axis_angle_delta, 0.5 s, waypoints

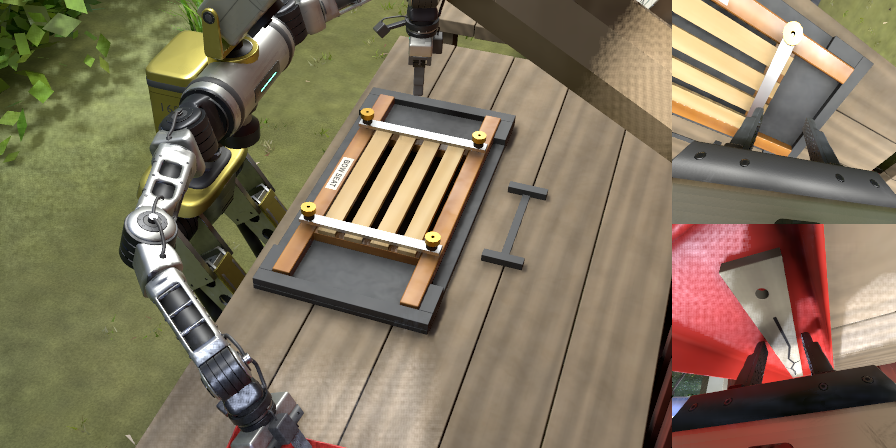R 470 -703 871, 57 -7 -82, 12 99 0, 48. L 367 205 1004, 0 0 -100, -27 96 0, 56. Base. Camera 838 -1475 2130, -28 70 -66, 93 36 -1

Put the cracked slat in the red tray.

right position: -0.2 0.2 4.9
left position: 0.0 0.0 0.0
